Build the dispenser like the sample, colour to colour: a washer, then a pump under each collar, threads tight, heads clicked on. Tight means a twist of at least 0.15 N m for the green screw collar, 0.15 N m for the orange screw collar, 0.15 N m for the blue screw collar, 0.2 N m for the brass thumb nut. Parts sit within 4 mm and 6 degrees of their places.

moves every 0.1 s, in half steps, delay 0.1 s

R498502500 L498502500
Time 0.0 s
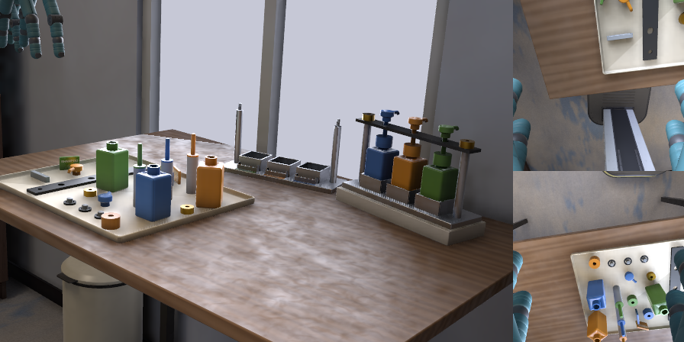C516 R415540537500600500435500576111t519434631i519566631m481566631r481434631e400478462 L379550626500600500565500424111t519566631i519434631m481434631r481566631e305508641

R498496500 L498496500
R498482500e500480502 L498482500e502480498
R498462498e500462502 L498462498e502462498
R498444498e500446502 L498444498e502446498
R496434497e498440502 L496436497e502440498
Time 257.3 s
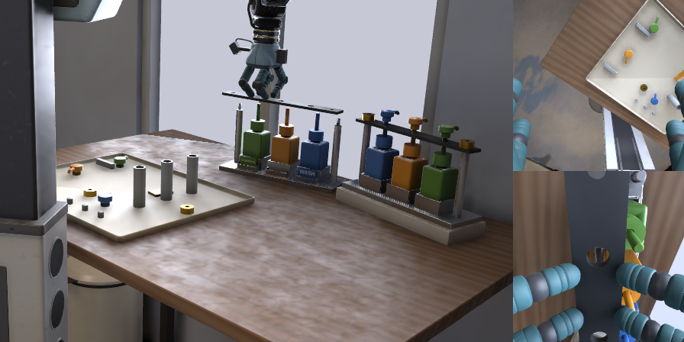C516 R510580655500600500548500588022t519481609i519519609m481519609r481481609e522493585 L384511648500600500600500492111t519566631i519434631m481434631r481566631e320468606

Rt500512491i500481485m500481485r500519485
hold
Rt500513490i500480484m500480483r500520484
hold
R496500497t500514490i500479483m500479483r500521483
hold
Rt500515489i500478482m500478481r500521482
R496500497
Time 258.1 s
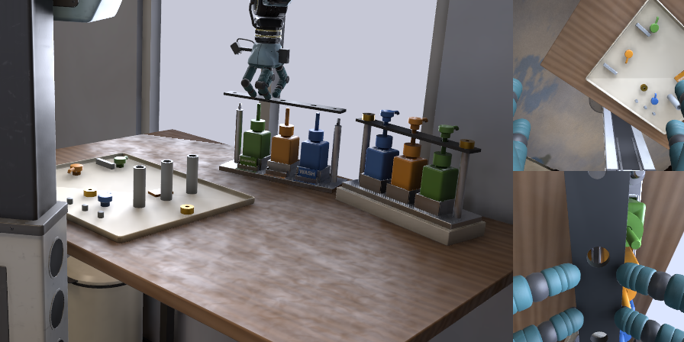C516 R510580655500600500547500588022t519481609i519519609m481519609r481481609e522493585 L384511648500600500600500492111t519566631i519434631m481434631r481566631e320468606

Ri500477481m500478480r500522481
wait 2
R504502511
R512504524
R517506535
R518510537
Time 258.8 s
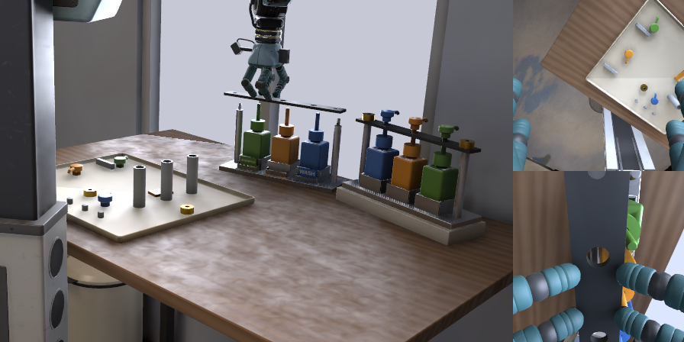C516 R511580657500600500547500588022t519481609i519519609m481519609r481481609e519495588 L384511648500600500600500492111t519566631i519434631m481434631r481566631e320468606

R512518526
R506524513
R502526502
R500524498
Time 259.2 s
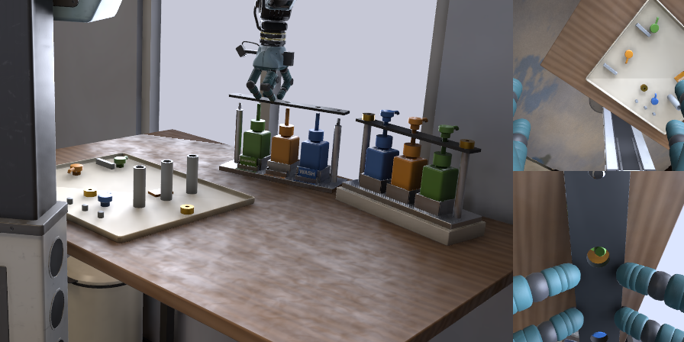C516 R513583662500600500547500588022t519481609i519519609m481519609r481481609e516498591 L384511648500600500600500492111t519566631i519434631m481434631r481566631e320468606

R500524498
R500522498
R498522498
R498522498
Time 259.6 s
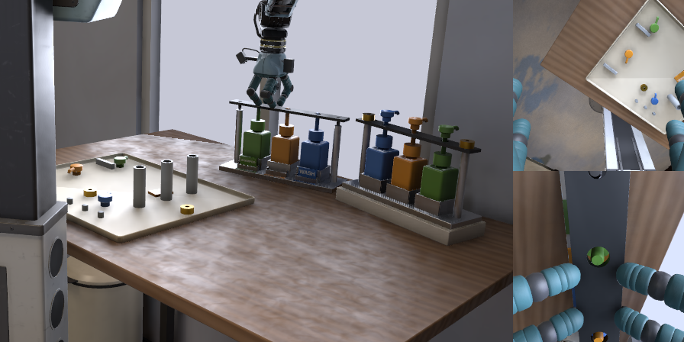C516 R513587662500600500547500588022t519481609i519519609m481519609r481481609e515500592 L384511648500600500600500492111t519566631i519434631m481434631r481566631e320468606

hold
R498508498
hold
hold
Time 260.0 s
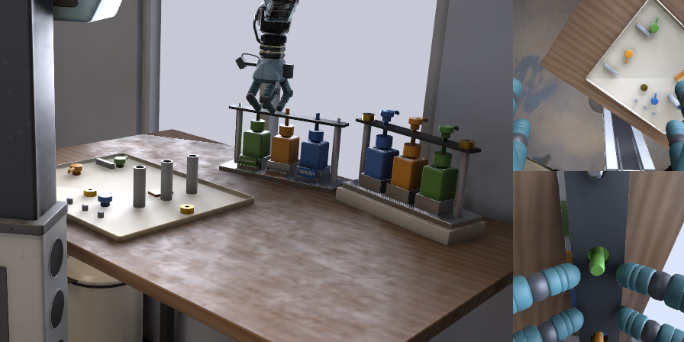C516 R513589662500600500547500588022t519481609i519519609m481519609r481481609e514501592 L384511648500600500600500492111t519566631i519434631m481434631r481566631e320468606

hold
Rt500513493i500479488m500479488r500520488
Rt500503507i500488503m500488503r500512503
Rt500485520i500514521m500514521r500485522
Rt500463521i500536522m500536522r500465522
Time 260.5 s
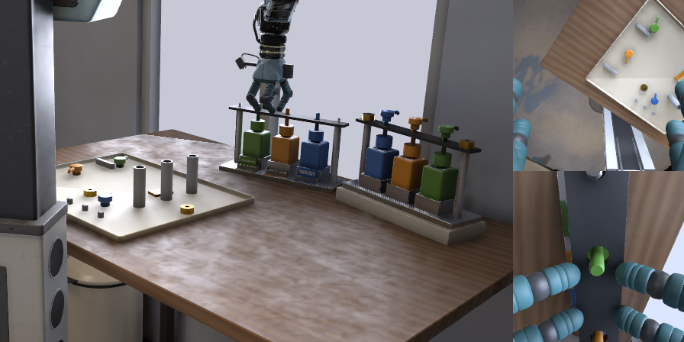C516 R513588662501600500547499588021t519481613i519518613m481518614r481481614e514500592 L383510648500600500600500492111t519566631i519434631m481434631r481566631e320468606

Rt500457515i500548515m500547515r500453515
Rt500471504
Rm500520498
Rt500493499i500508498m500509498r500492498
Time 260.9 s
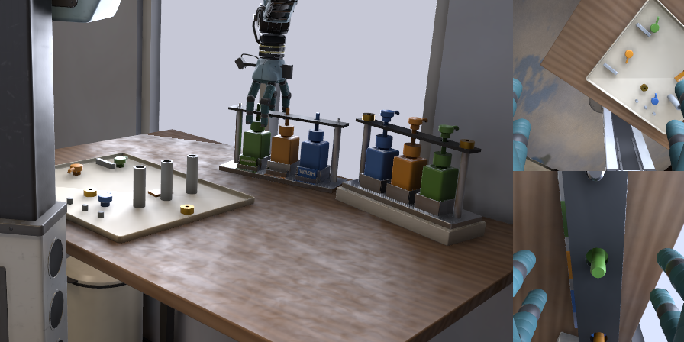C516 R513589662500600500547500588106t519439632i519561633m481560633r481439633e514501592 L384511649500600500600500492111t519566631i519434631m481434631r481566631e320468606

Rt500496499
R495484491500502500500t500510499i500489499m500489499r500511499
R494460489500508500500m500489500
R483440467500528502500t500511500i500489500m500489500r500511500
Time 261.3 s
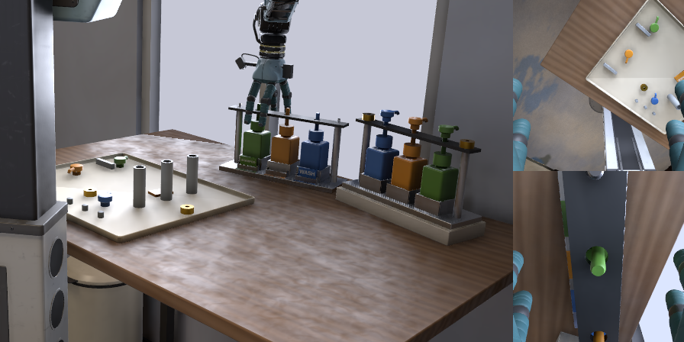C516 R513588661500600500548500588103t519441632i519560632m481560632r481440632e515500591 L383510647500600500600500492111t519566631i519434631m481434631r481566631e320468606

R466428432499560504500t500511500i500490500m500490500r500510500
R448440393499594506500t500512500i500489500m500489500r500511500e573438420 Le504500503
R434462366497618508500t500511500i500489500m500490500r500511500e568452414
R424490352494630509500t500511500i500490500m500490500r500510500
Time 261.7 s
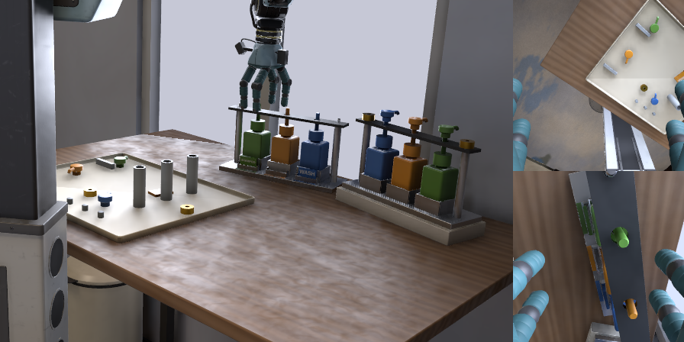C516 R508578651499600501574500568075t519456631i519547632m481547632r481453632e526490580 L384511648500600500600500492111t519566631i519434631m481434631r481566631e320468606

R421514348493634509500t500512500i500489500m500490500r500511500
R420530350491634509500t500512500i500489500m500489500r500511500e544518416 Le504500503
R422540352489634508500t500507500i500489500m500489500r500511500e534528422
R424548352488632510500t500505500i500490500m500489500r500510500e527528429
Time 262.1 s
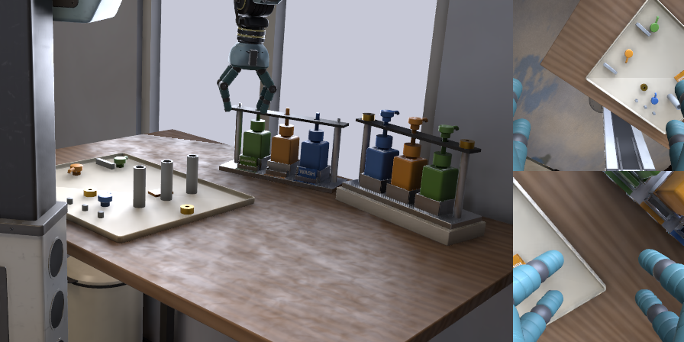C516 R496579628495600500600505502049t519469631i519535632m481536632r481465632e534491566 L384511648500600500600500492111t519566631i519434631m481434631r481566631e320468606

R426554355488630510500t500505499i500493499m500494499r500507499e520530434
R426560355487628508500t500517496i500479494m500479494r500521494e515532446
R427566359485626508500t500506499i500491498m500491498r500509498
R428572365485622508500t500496501i500502501m500501501r500498501
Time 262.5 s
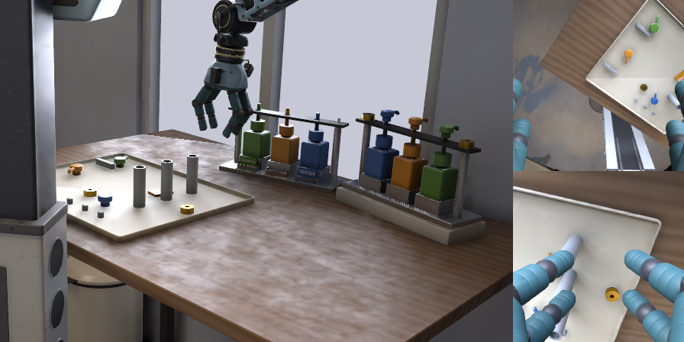C516 R485588605490600500577507436023t519481629i519520629m481521629r481480629e537496557 L384511648500600500600500492111t519566631i519434631m481434631r481566631e320468606

R433580372485618508500m500508502
R441582387485602508500
R455578412487578506500
R471560443491550505500
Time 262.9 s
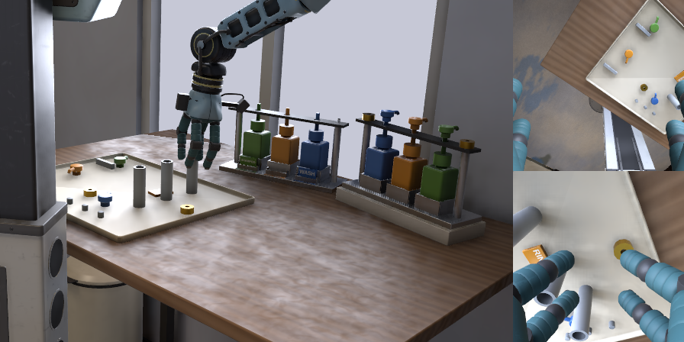C516 R475600586486599499525503403035t519474631i519526631m481526631r481475631e536502556 L384511648500600500600500492111t519566631i519434631m481434631r481566631e320468606

R485536469496526501500
R492518487
hold
hold
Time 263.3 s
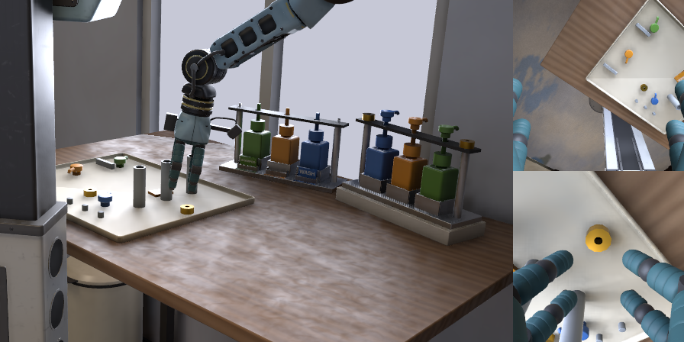C516 R472606581485599499510500400036t519473631i519526631m481526631r481474631e535505557 L384511648500600500600500492111t519566631i519434631m481434631r481566631e320468606

hold
R496518499
R494538499
R492552499
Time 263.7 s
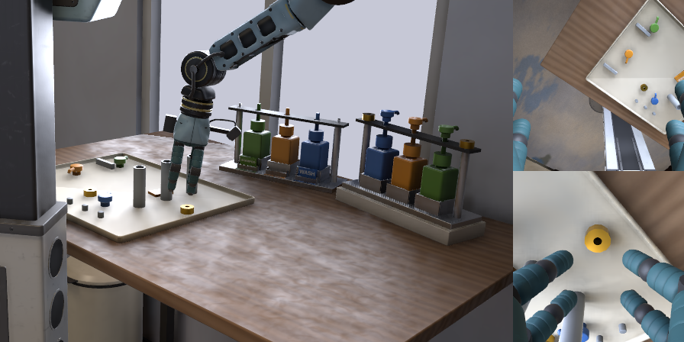C516 R472608581485599499510500400036t519473631i519526631m481526631r481474631e535506559 L384511648500600500600500492111t519566631i519434631m481434631r481566631e320468606

R492554499
R492546499
R494536499
R496524497
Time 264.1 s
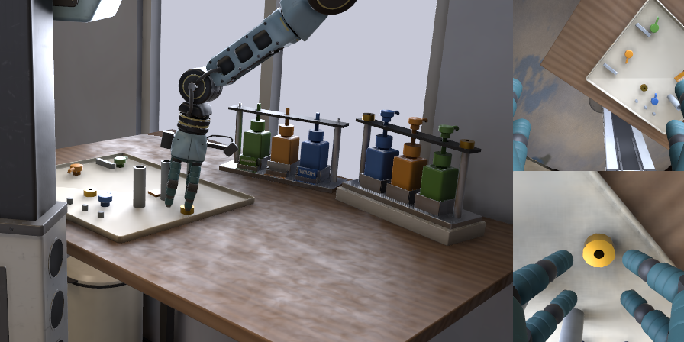C516 R471616581485599499510500400036t519473631i519526631m481526631r481474631e532511563 L384511648500600500600500492111t519566631i519434631m481434631r481566631e320468606

hold
hold
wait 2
Rt500505500i500494500m500496500r500506500
hold
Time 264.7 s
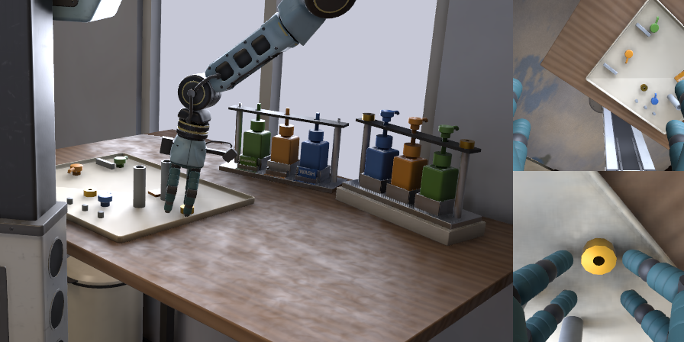C516 R471617581485599499510500400036t519473631i519526631m481526631r481474631e532511563 L384511648500600500600500492111t519566631i519434631m481434631r481566631e320468606

Rt500505500i500494500m500496500r500506500
Rt500505500i500494500m500496501r500506500
Rt500505500i500494500m500496501r500506500
Rt500501500i500499500m500495500r500506500
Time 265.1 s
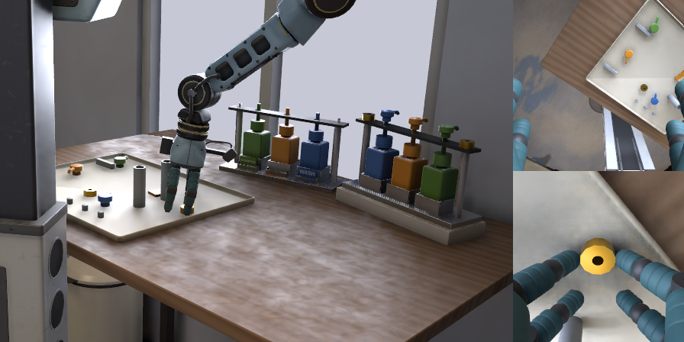C516 R471617581485599499510500400024t519479631i519520632m481521631r481481631e532511563 L384511648500600500600500492111t519566631i519434631m481434631r481566631e320468606

Rm500494500r500506500
R498502498m500494500r500506500
Ri500499499m500494500r500506500
Rm500494500r500506500
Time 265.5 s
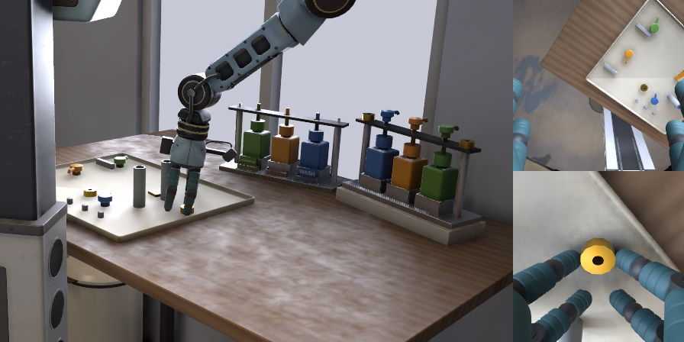C516 R471617581485599499510500400024t519479631i519520632m481515631r481488631e532511563 L384511648500600500600500492111t519566631i519434631m481434631r481566631e320468606

Rm500494500r500506500
Rm500494500r500505500
Rm500494500
Rt500502499i500498499m500498499r500502499
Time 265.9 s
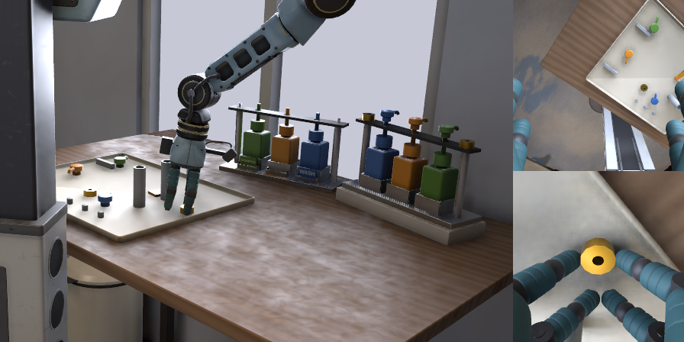C516 R471617581485599499510500400025t519479631i519520631m481509632r481494632e532511563 L384511648500600500600500492111t519566631i519434631m481434631r481566631e320468606

Rt500506498i500491497m500493496r500508496
Rt500510497i500485495m500487493r500514493
Rt500511496i500482494m500484492r500516491
hold
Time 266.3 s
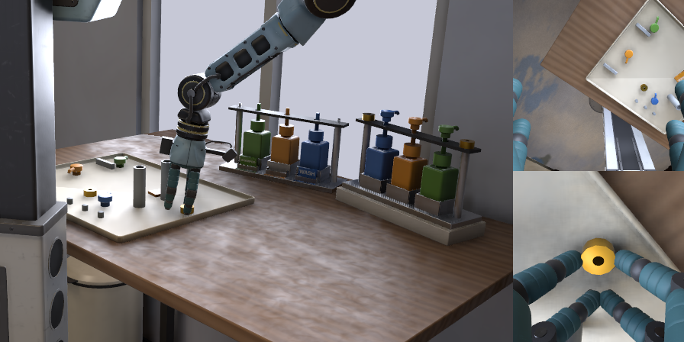C516 R471617581485599499510500400021t519481631i519519631m481507631r481496631e532511563 L384511648500600500600500492111t519566631i519434631m481434631r481566631e320468606

R504490503500496500500
R513468508502488498500
R537446524503470496500e522464463
R568432545507444495500
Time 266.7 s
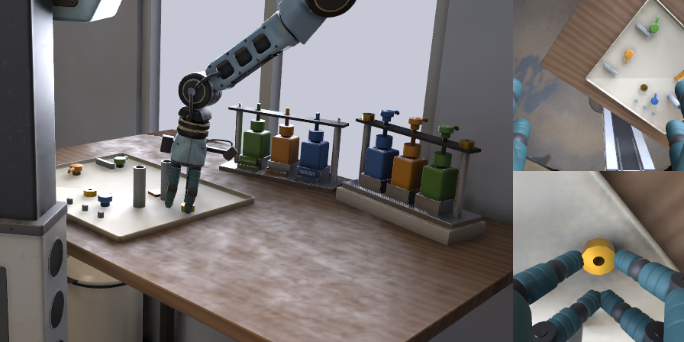C516 R472615582485599498513500401020t519482630i519519631m481507631r481496631e533509561 L384511648500600500600500492111t519566631i519434631m481434631r481566631e320468606

R594426561507422493500
R608424574507408491500
R613426579507402491500
R615428581506398491500
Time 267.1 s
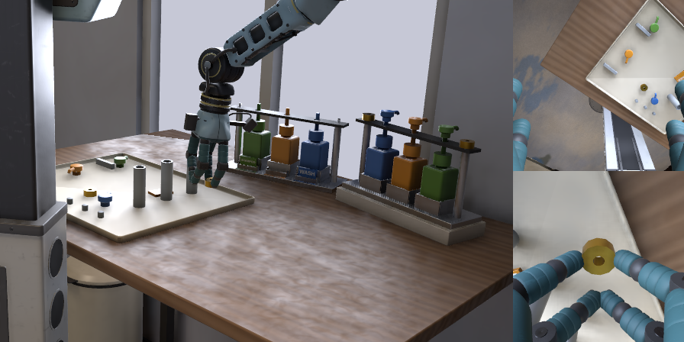C516 R486603591490599497551503414020t519482630i519519631m481507631r481496631e537500553 L384511648500600500600500492111t519566631i519434631m481434631r481566631e320469606

R619430581505396493500
R619430581503394492500
R619432581501394492500
R621434582499394492500
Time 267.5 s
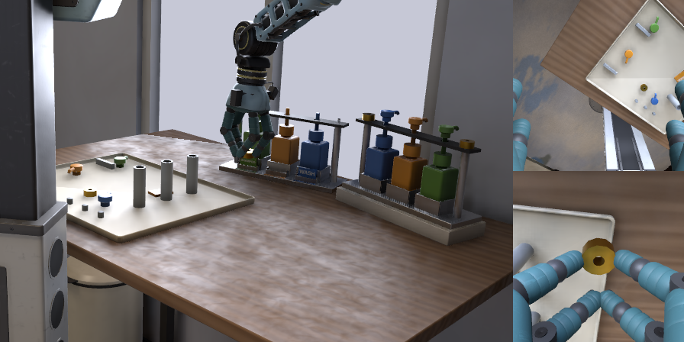C516 R505592604496600496589502454020t519482630i519519631m481507631r481496631e538497549 L384511648500600500600500492111t519566631i519434631m481434631r481566631e320469606

R621436582497394491500
R620436584497394493500
R620438584495394493500e493484547
R620440584493394495500
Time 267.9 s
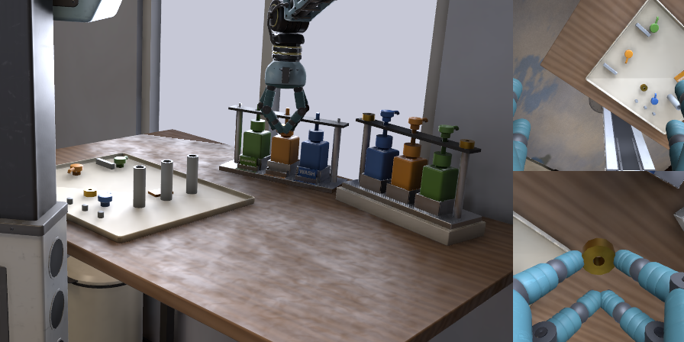C516 R525581618502600494599498510020t519482630i519519631m481507631r481496631e537495554 L384511648500600500600500492111t519566631i519434631m481434631r481566631e320468606

R623442582491394493500
R621444582489394494500
R610456576489402494500
R591470565491418494500
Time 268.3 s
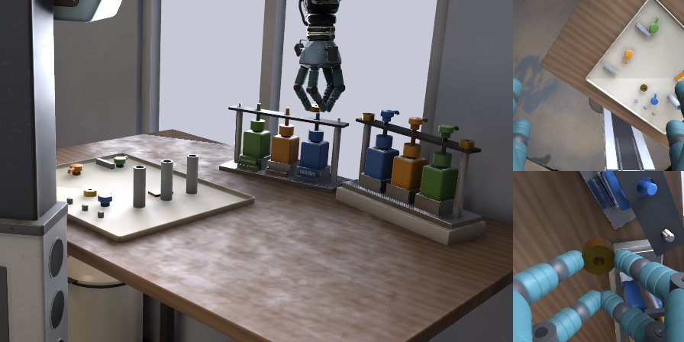C516 R544572631508599492578499562020t519482630i519519631m481507631r481496631e534493565 L384511648500600500600500492111t519566631i519434631m481434631r481566631e320468606

R564486544493440495500
hold
R515500508
hold
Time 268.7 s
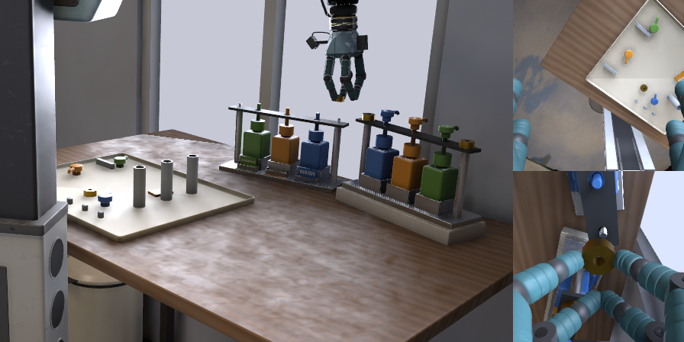C516 R555570639512599491555501584020t519482630i519519631m481507631r481496631e531494571 L384511648500600500600500492111t519566631i519434631m481434631r481566631e320468606

hold
hold
R498516498
R500532498t500509497i500482493
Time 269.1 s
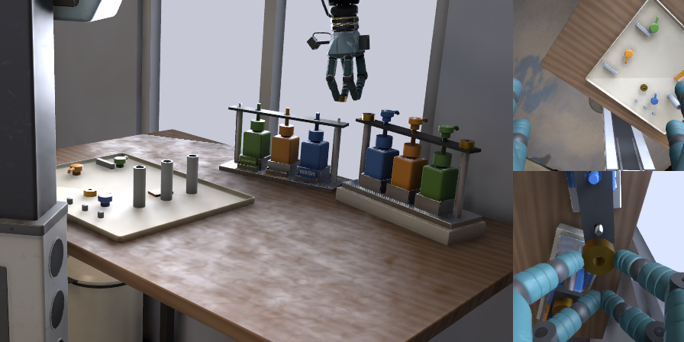C516 R555570639513599491554500584020t519482630i519519631m481507631r481496631e531494572 L384511648500600500600500492111t519566631i519434631m481434631r481566631e320468606

R500546498
R498548498
R498540498
R497530495
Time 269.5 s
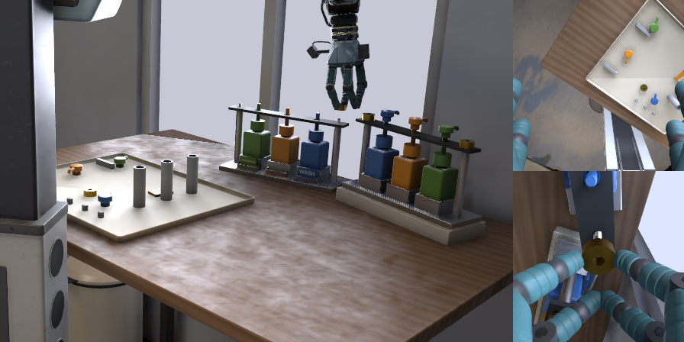C516 R556576639513599491554500584020t519482630i519519631m481507631r481496631e530497574 L384511648500600500600500492111t519566631i519434631m481434631r481566631e320468606

R496522497
R496518497
hold
hold
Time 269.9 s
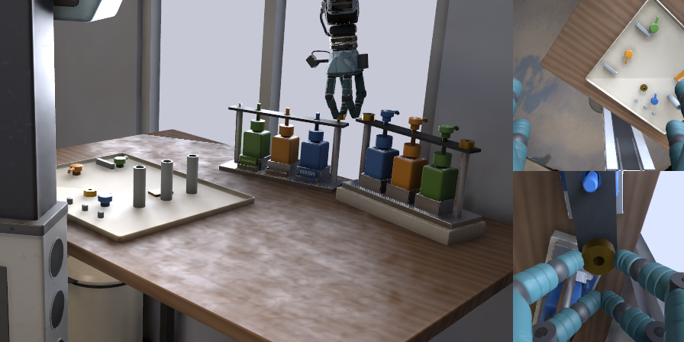C516 R555580639513599491554500584020t519482630i519519631m481507631r481496631e529498574 L384511648500600500600500492111t519566631i519434631m481434631r481566631e320468606

hold
hold
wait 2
R493500493502546500500
R490500488502594500500
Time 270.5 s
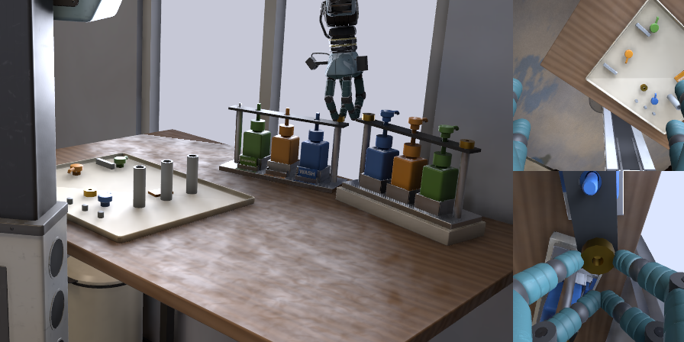C516 R555581639513599491554500584020t519481630i519518631m481507631r481496631e529498574 L384511648500600500600500492111t519566631i519434631m481434631r481566631e320468606

R484500485500634500500
R480500487500650500500e486504524
R477500490500654500500
R477500494500656500500
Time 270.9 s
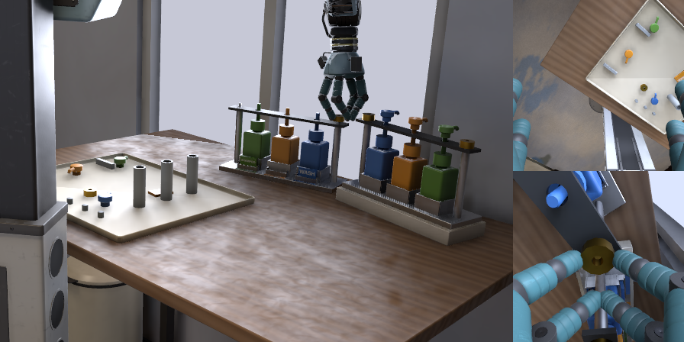C516 R553581637505599485595500531020t519481630i519518631m481507631r481496631e528499577 L384511648500600500600500492111t519566631i519434631m481434631r481566631e320468606

R478500501500656500500
R479500505500656500500
R480500509500656500500
R482500511500656500500
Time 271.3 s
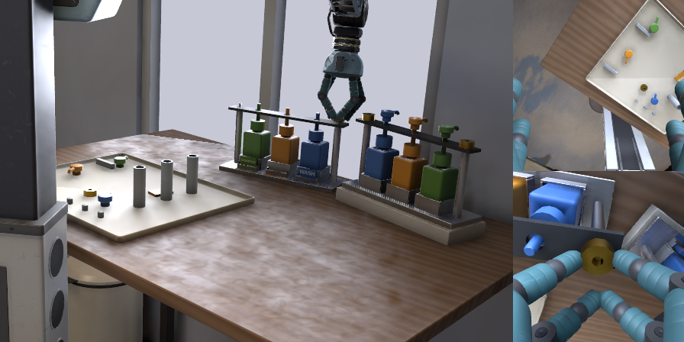C516 R549581637492599487586500449020t519481630i519518631m481507631r481496631e527500577 L384511648500600500600500492111t519566631i519434631m481434631r481566631e320468606

R486500514500656500500
R489500517500656500500e511488483
R495500517500656500500
R499500518500656500500
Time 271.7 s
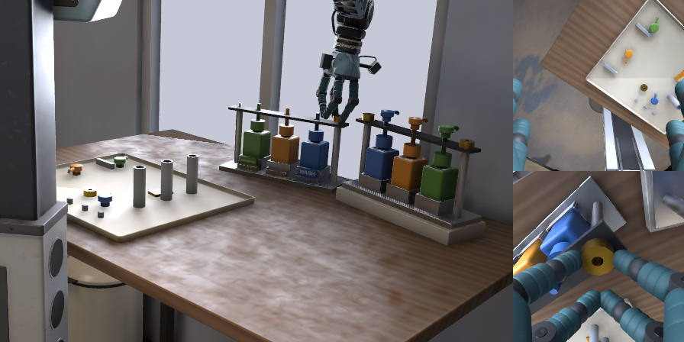C516 R547581641485599499508500400020t519481630i519518631m481507631r481496631e529499574 L384511648500600500600500492111t519566631i519434631m481434631r481566631e320468606

R503500517500656500500
R508500515502656500500
R512500514502656500500
R515500510502656500500
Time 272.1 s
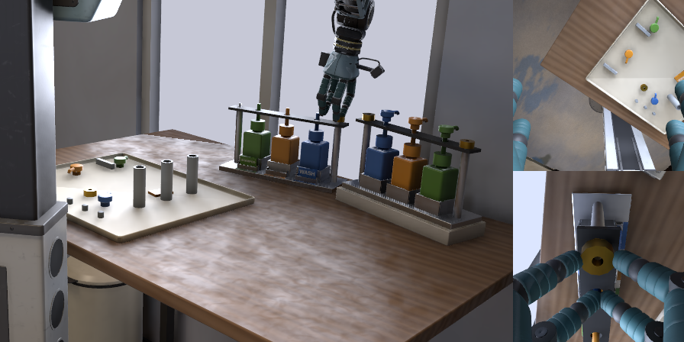C516 R548581644488599510438500422020t519481630i519518631m481507631r481496631e531497570 L384511648500600500600500492111t519566631i519434631m481434631r481566631e320468606

R517500507502658500500
R518500503500658500500
R518500499500658500500e499484508
R519500493500656500500
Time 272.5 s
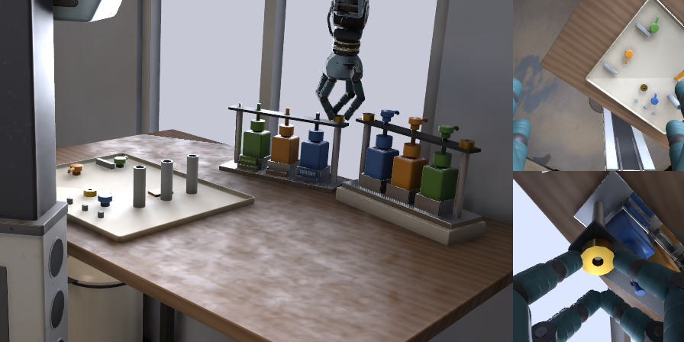C516 R551581645500599515400500496020t518481630i519518631m481507631r481496631e532496569 L384511648500600500600500492111t519566631i519434631m481434631r481566631e320468606

R518500489502656500500
R516500486502656500500
R513500482500656500500
R509500479500650500500
